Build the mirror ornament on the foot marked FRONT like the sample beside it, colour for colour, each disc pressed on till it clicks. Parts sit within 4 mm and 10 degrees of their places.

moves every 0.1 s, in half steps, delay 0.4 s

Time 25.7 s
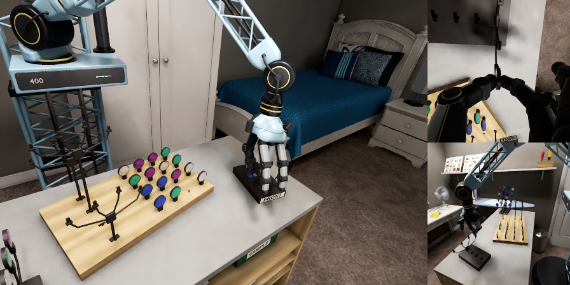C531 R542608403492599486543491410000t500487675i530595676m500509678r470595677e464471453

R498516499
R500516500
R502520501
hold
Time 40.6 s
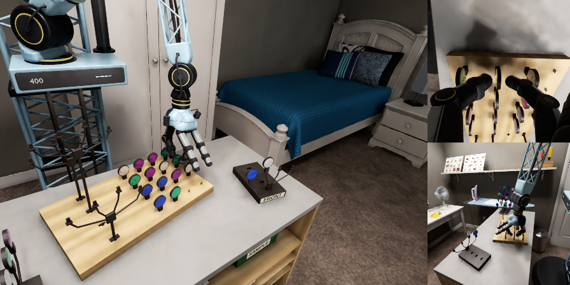C531 R479623434497599484575491434021t500477676i530624657m500522678r470625657e448446468

Rt500505500m500495500
Rt500505500m500495500
Rt500505500m500495500
Rt500505500m500495500
Rt500504498m500492497r500499501
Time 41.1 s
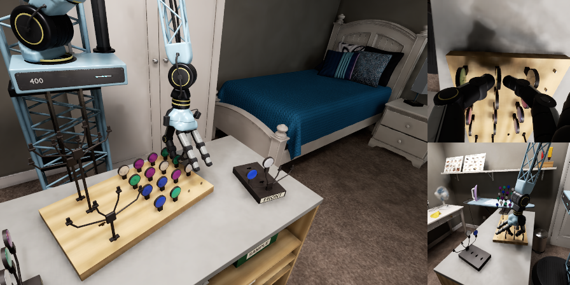C531 R479623434497599484575491434011t500482676i530624657m500516678r470625657e448446468

Rt500514493i500497503m500476488r500495505
Rt500524487i500493506m500463477r500493506
Rt500527485i500491508m500460474r500492506
R498494499t500527485i500490507m500459474r500491507
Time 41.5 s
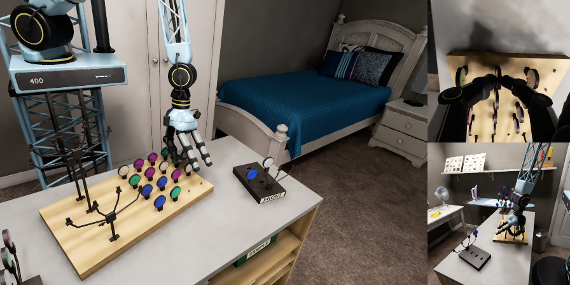C531 R479623434497599484575491434002t500486676i530624657m500512679r470625657e447446468

R498484499i500492505r500494504
R506468499i500493505r500497502
R517450498500502500500i500492505
R539440492500506500500i500492505r500502499
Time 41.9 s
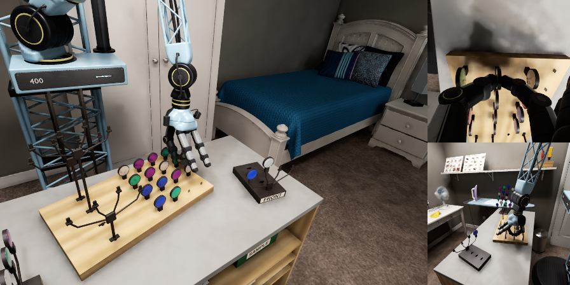C531 R479623434497599484575491434000t500488675i530616664m500510678r470614666e447446468

R564440485500508500500i500495503
R584446481500510500500i500496502
R596456479500512500500
R598462479500512500500
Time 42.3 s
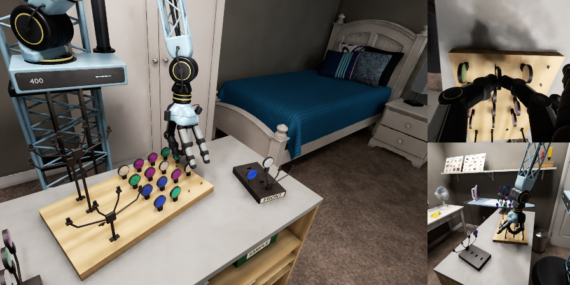C531 R481616434497599484574491434000t500488675i530608670m500510678r470606672e443442468

R597466478500512500500i500497501
R597468478500512500500
R597466478500514500500t500526486i500497501
R598466479500514500500i500496501
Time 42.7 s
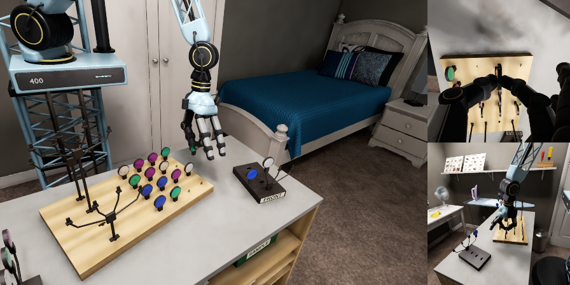C531 R497605430496599484569491428000t500488675i530601674m500510678r470608670e441440468

R600468477498514499500
R600468477500514497500
R598470479500512497500
R598474476498512499500
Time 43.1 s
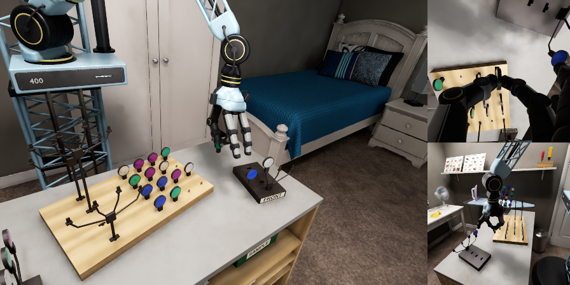C531 R521596425493599485561492421000t500488675i530597675m500510678r470608670e449448466

R600480477498512499500
R598492479500510500500
R591508478500508500500
R572524481500508497500
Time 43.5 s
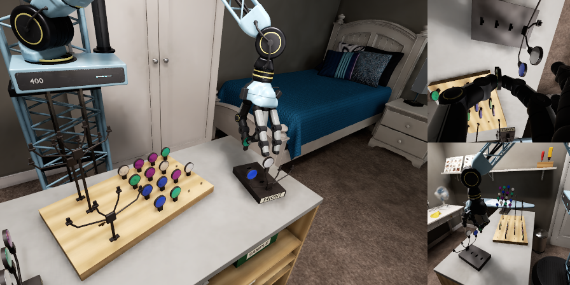C531 R539590421493599486553492416000t500488675i530594676m500510678r470608670e456456464

R547538490500506497500
R524540495
R510532497498502499500
R501518498
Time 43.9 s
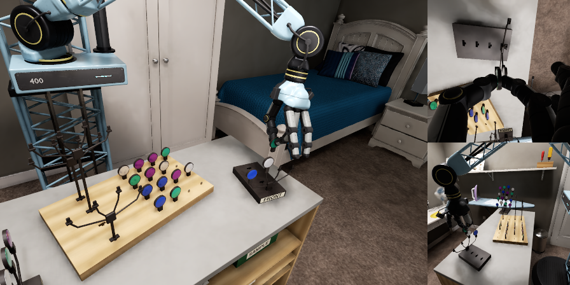C531 R560588416490599486547492412000t500488675i530594676m500510678r470608670e467473460

R499506502500500497500
R497500500
hold
hold
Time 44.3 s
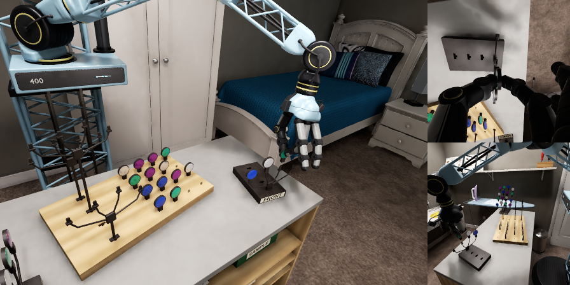C531 R567596415490599486544492410000t500488675i530594676m500510678r470608670e472484458

R497504500497500498500
R494508501495500496500
R494508501
R497508500
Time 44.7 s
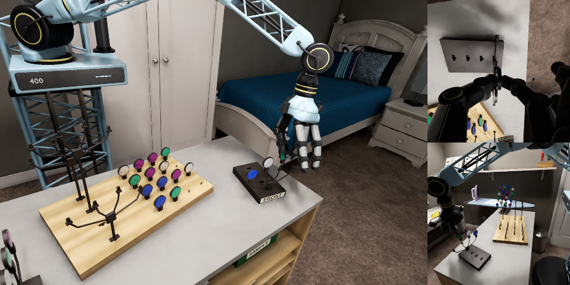C531 R567597415491599486543491410000t500488675i530594676m500510678r470608670e472484459

R500510500
R500510500
R500510500
R498512499
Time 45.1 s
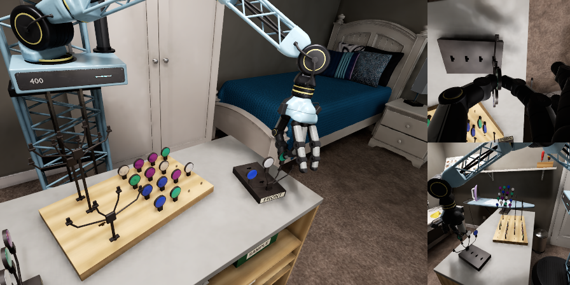C531 R566598415493598484543489411000t500488675i530594676m500510678r470608670e471482460

hold
hold
R499500502
hold
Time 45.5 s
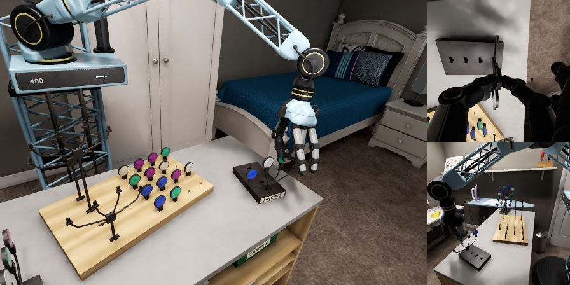C531 R566600415493598484543489411000t500488675i530594676m500510678r470608670e472483460

hold
hold
R503504500
R506510502
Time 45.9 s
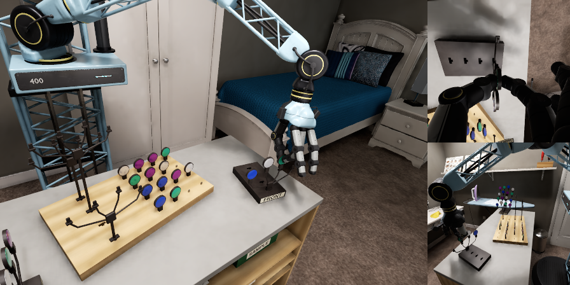C531 R566602415493598484543489411000t500488675i530594676m500510678r470608670e472484460

R506516502
R503516502
R502516501
R500520500
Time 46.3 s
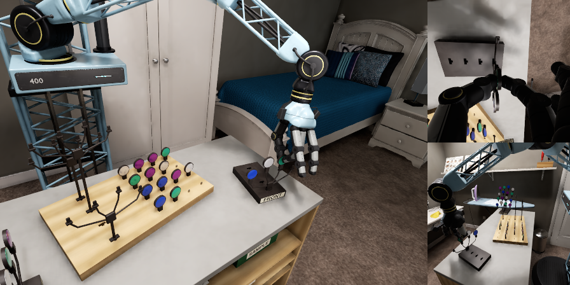C531 R567602415493598484543489411000t500488675i530594676m500510678r470608670e472484460

hold
R496516499
R494508498
R492500497
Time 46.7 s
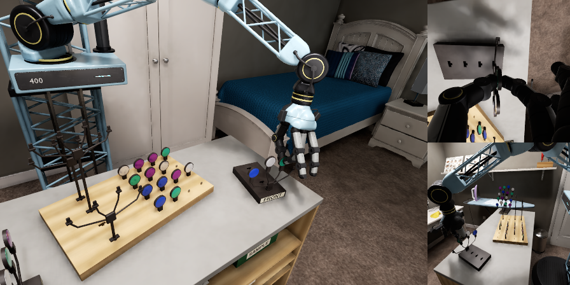C531 R568604416493598484543488411000t500489675i530594676m500510677r470608670e473487460

R495494496
R497492498
hold
hold
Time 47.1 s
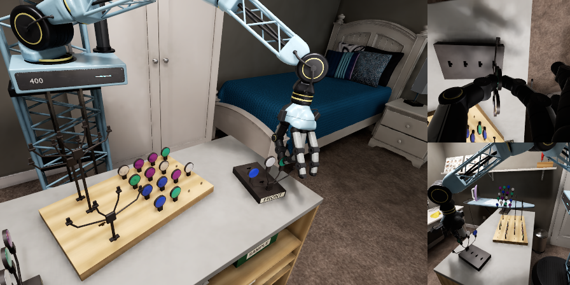C531 R567603416493598484543488411000t500489675i530594676m500510677r470608670e473486460

hold
R500498500
hold
hold
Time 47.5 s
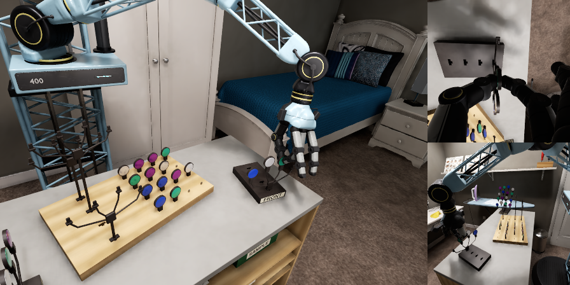C531 R567603415493598484543489411000t500488675i530594676m500510678r470608670e472485460

R500500500t500514494m500478489
R500504500t500499500m500499500
Rm500501500
R500498500
R497488500t500500499m500500499
R497476500t500499499i500502499m500500499r500501499
R497456500t500495499i500504498m500504499r500502499
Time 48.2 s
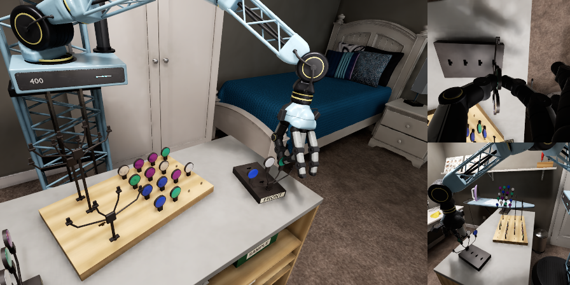C531 R567603415493598484543489411001t500487675i530594676m500511678r470608670e473485460

R493444500499498502500t500490501i500514493m500509500r500509493
R474448498500496500500t500491501i500522488r500511492
R448466499500494500500t500495501i500520488m500505501r500510492
R422484497502492501500i500514490r500508493
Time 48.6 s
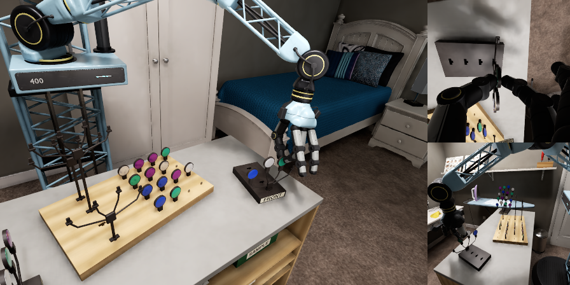C531 R567601415493598484543489411004t500486675i530594676m500513678r470608670e472484460

R404500498502490501500i500508493r500505495
R397512498502488501500t500499500i500506495r500505496
R397518498502488501500
R397522498500488503500r500505496
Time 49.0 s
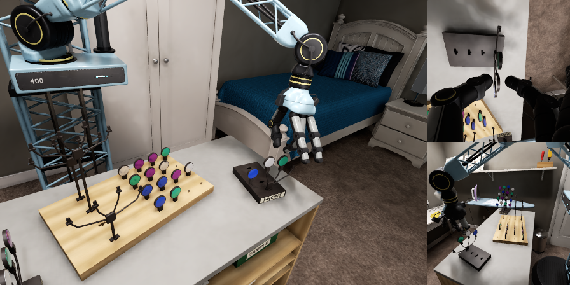C531 R559591415494598483546488412021t500477676i530617664m500521678r470619662e465469461

R397522498500486503500r500504496
R397522498502486501500
R396522495502486501500
R398522496502486504500
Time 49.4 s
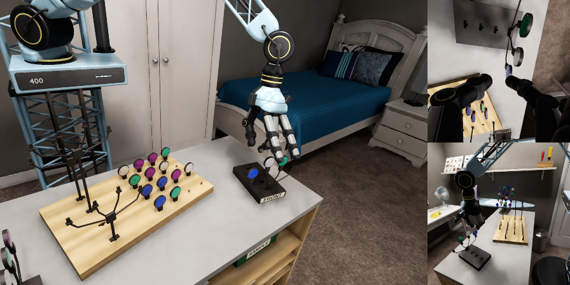C531 R540593415495599484553489416022t500477676i530624657m500522678r470621661e457458461

R398522499502486504500
R397524498502486501500
R398528496502488501500
R402534497502488501500
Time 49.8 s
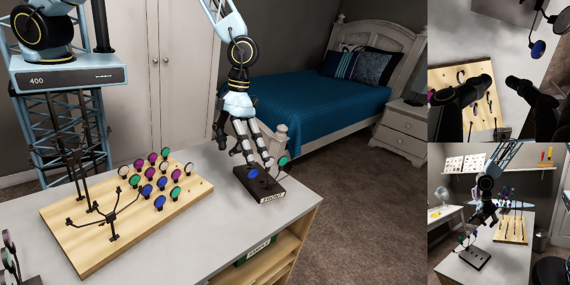C531 R518598414496599483562489422022t500476676i530625657m500522678r470624657e448448460

R414542498500490503500
R434554498500492503500
R458560499500494500500
R481558498500496500500
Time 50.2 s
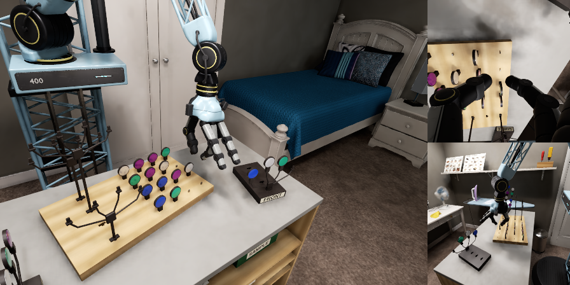C531 R494604413497599484570491429022t500476676i530625657m500522678r470625657e439440457

R493548500
R500534500
R500522500
hold
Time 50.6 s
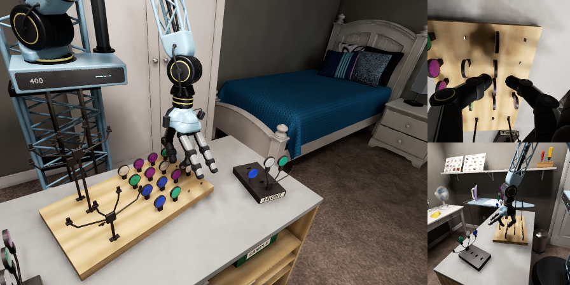C531 R482614413498599484574491434022t500476676i530624657m500522678r470625657e441443454

hold
hold
Rt500503500m500496500
R500500500t500504500m500494500
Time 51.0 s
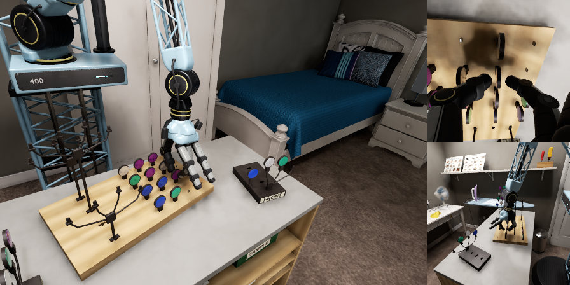C531 R481623413497599484575491434022t500476676i530624657m500522678r470625657e447449453

Rt500504500
Rt500504500m500494499
Rt500504500m500494499
Rt500504500m500495500
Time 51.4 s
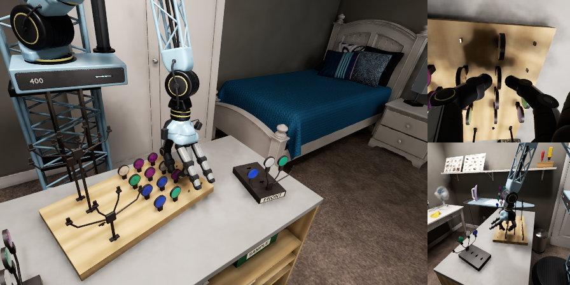C531 R481623413497599484575491434017t500478676i530624657m500519678r470625657e447449453

Rt500504500m500496500
Rt500504500m500496500
Rt500501500m500499500
Rt500509496i500498501m500485493r500497503
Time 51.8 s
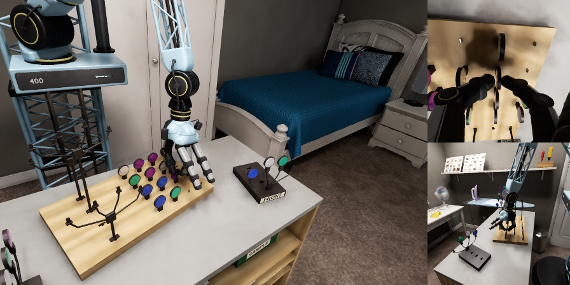C531 R481623413497599484575491434006t500483676i530624657m500512678r470625657e447449453

Rt500519491i500495504m500469483r500493506
Rt500527485i500493506m500460473r500493506
R500494500i500492506m500461475r500492506
R499484502t500526486i500492506m500461474r500492506
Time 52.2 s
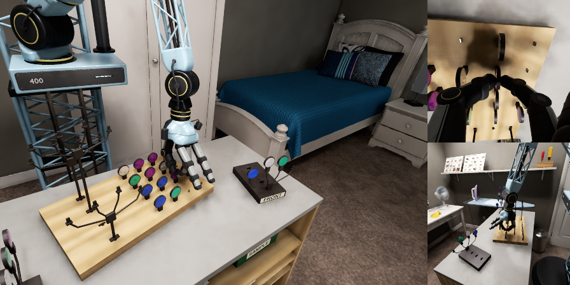C531 R481623413497599484575491434003t500484676i530624657m500511678r470625657e447449453

R506466502500502500500i500492506r500492506
R517448500i500492505r500492505
R540438503500504500500i500492505r500492505
R566438505500508500500i500492505r500492505
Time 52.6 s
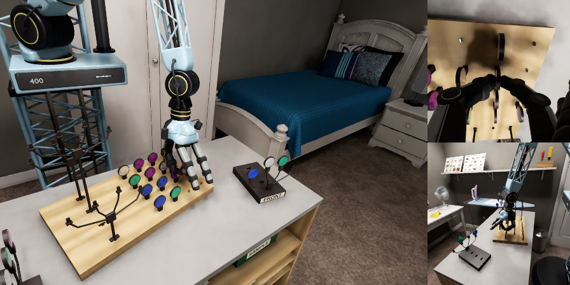C531 R481622413497599484575491434000t500486675i530615664m500509677r470616664e446448453

R588446506500510500500i500492505r500492505
R598454506502510501500r500493504
R600460507502510501500
R601464508500510500500
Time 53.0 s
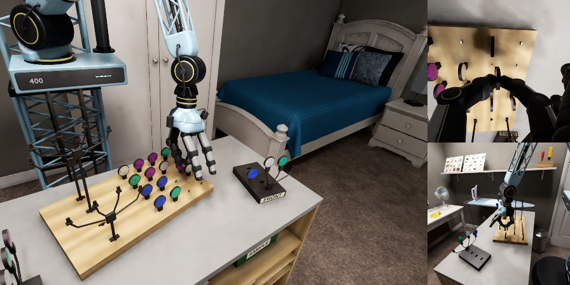C531 R487611414497599484573491432000t500486675i530606671m500509677r470606671e441443455

R601466508498512499500
R601466508498512499500
R600466507500512500500
R601466508500512500500
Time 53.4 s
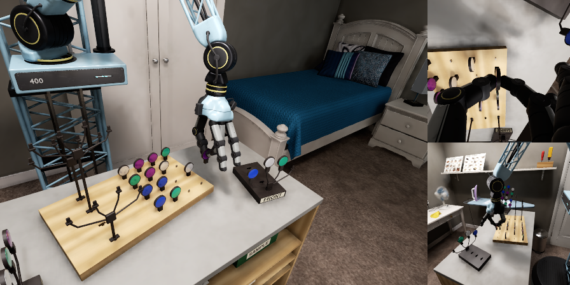C531 R511600415495599485567492426000t500486675i530599675m500509677r470599675e445445459

R602466507500512497500
R602470507500512497500
R602474507498512499500
R604478508498510499500
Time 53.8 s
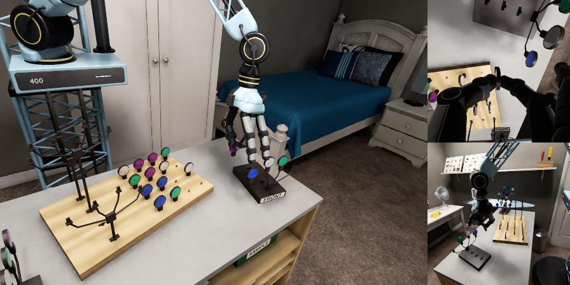C531 R530594417493599485560492421000t500486675i530599675m500509677r470598675e451451461

R603486510500510500500
R598496509500510500500
R591512506500508497500
R581528506500508497500
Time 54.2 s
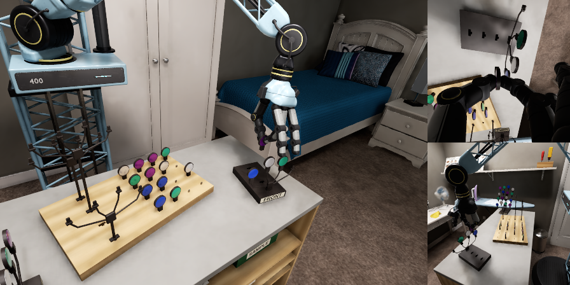C531 R552587419492599485553492416000t500486675i530599675m500509677r470598675e460462462

R562542504498506499500
R540554500498504499500
R520552500500504497500
R507536500
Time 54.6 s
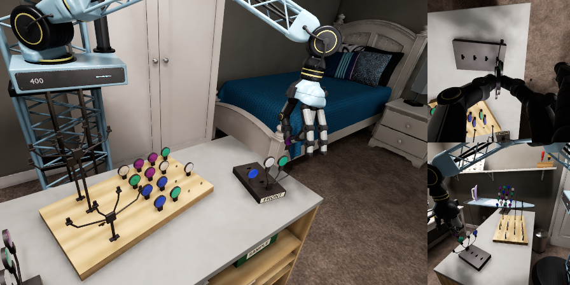C531 R572587421491599486547492412000t500486675i530599675m500509677r470598675e471481461

R502520501
R500508500
hold
hold
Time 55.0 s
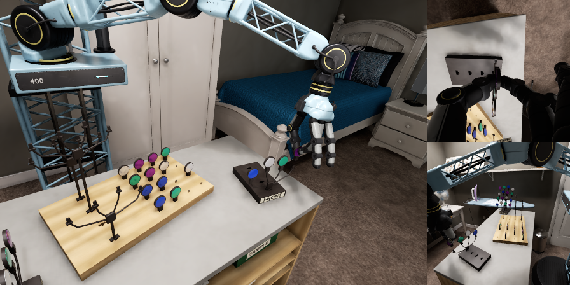C531 R580598421491599486544491410000t500486675i530599675m500509677r470598675e478500460

hold
R498508499
R497516500
R497518500
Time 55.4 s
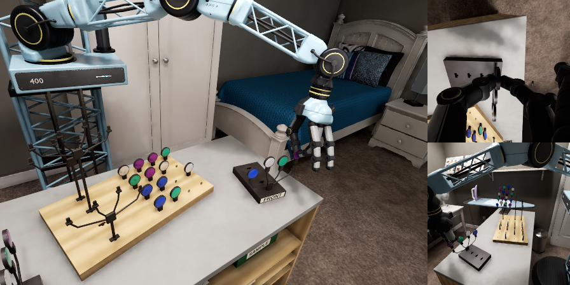C531 R580600421491599486544491410000t500486675i530599675m500509677r470598675e478501459

R498512499
R498510499
R498512499
hold
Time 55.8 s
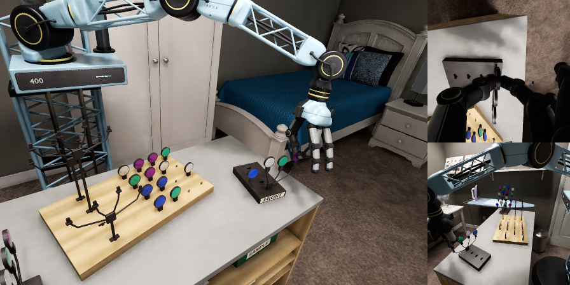C531 R580602421491599486544491410000t500486675i530599675m500509677r470598675e478502459

hold
hold
R502506501
R502514501
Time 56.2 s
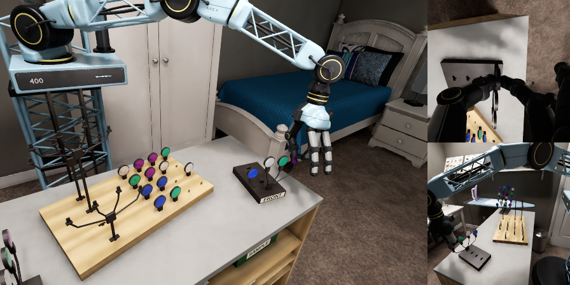C531 R580604421491599486544491410000t500486675i530599675m500509677r470598675e479503459

R502518501
R502516501
R498516499
R497518498
hold
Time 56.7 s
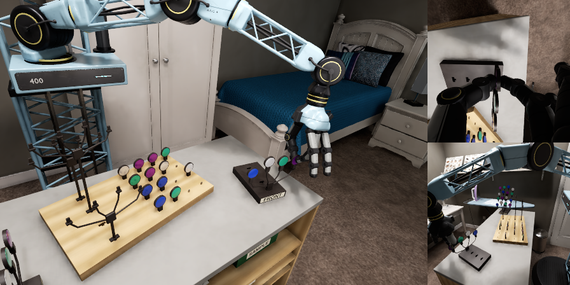C531 R580606421491599486544491410000t500486675i530599675m500509677r470598675e479504459

R496514499
R495504496
R494494495
R494490495
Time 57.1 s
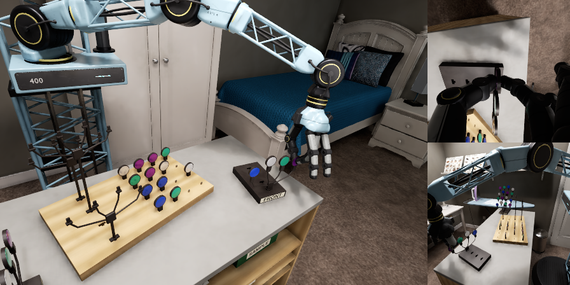C531 R581607422492599486544491411000t500487674i530599675m500509677r470598675e479506459

R497488498
hold
hold
hold
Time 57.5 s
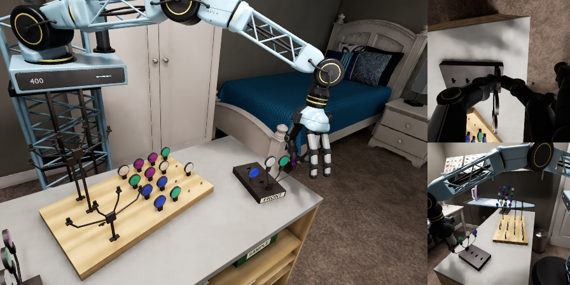C531 R580606421491599486544491411000t500487674i530599675m500509677r470598675e479504459

R499500502t500520490m500469482r500499500
R499502502t500507497m500489495
R500502500t500499500m500499500r500501500
R498498499m500500499r500501500
R498488499m500500499
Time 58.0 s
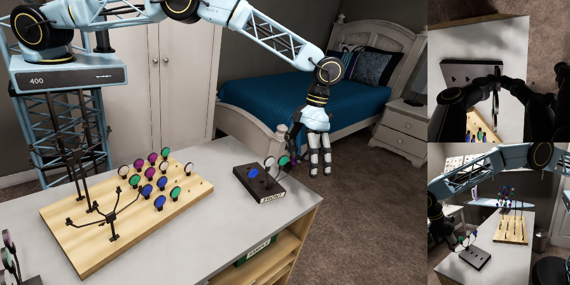C531 R580605421492599486544491410000t500487674i530599675m500509677r470598675e479503459

R498472499t500500499m500500499
R497450498502498501500t500498500m500502500
R488436493502492501500t500492500i500508495m500508500r500508495
R463436482504484501500t500488501i500514491m500513501r500515491e475420504
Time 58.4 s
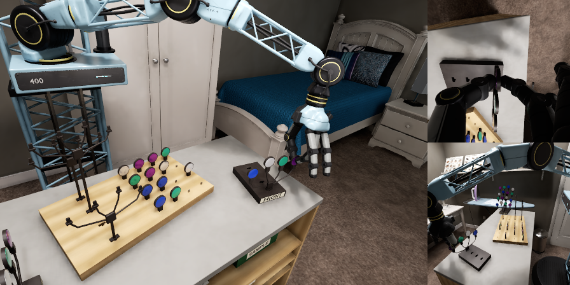C531 R580605421491599486544491410003t500484675i530599675m500511677r470599675e479503459

R437446470504478501500t500486501i500519487m500514501r500520487e462398497
R417462458506472502500t500487501i500515489m500513501r500515489e449392484
R406476449507468500500t500487500i500512491m500512500r500510492e443396470
R404484448509464502500t500488500m500511500
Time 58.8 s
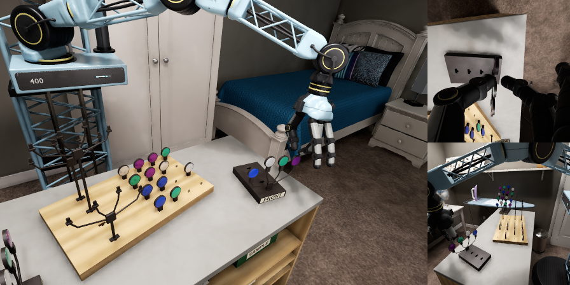C531 R576594419492599487549493413016t500478675i530606671m500518677r470606671e475492460

R406488452509464502500t500488500i500504497m500511500
R409490454506464502500t500488500m500511500r500505496
R412492454506464502500t500487500m500512500r500505496
R415492456507462500500t500487500i500501499m500512500r500503497
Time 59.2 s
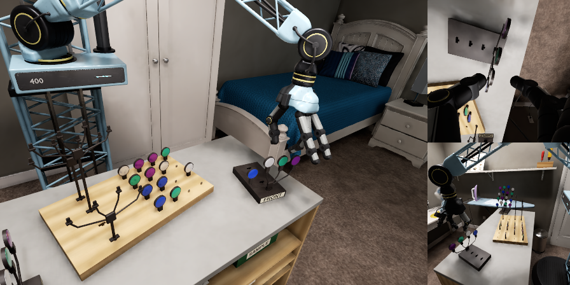C531 R558588409495599490568496427047t500463676i530623658m500534678r470620662e463470454

R417492458507462500500t500487500m500512500
R418492459507464500500m500510500r500502498
R422492461506464499500t500495500i500502498
R423492460506464499500
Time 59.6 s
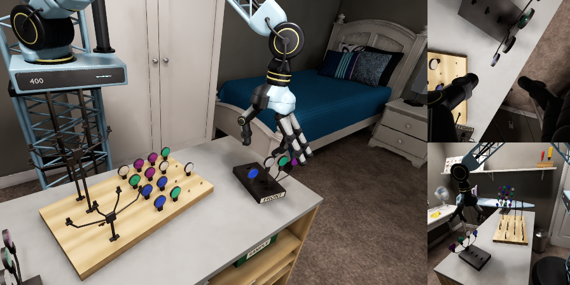C531 R541586401496600492584499445071t500451676i530623658m500546678r470624658e454459448

R423492460506464499500
R423492460507464498500
R423492460507462498500
R423492460506462499500
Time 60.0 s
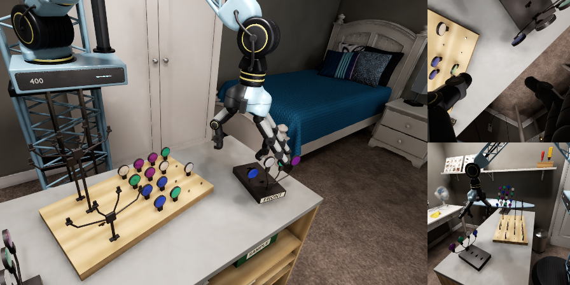C531 R524585393499600496596499471092t500441676i530623659m500557678r470623659e442450439

R423494460504464498500
R423494460505464496500
R418492459505464496500
R417492458505462496500
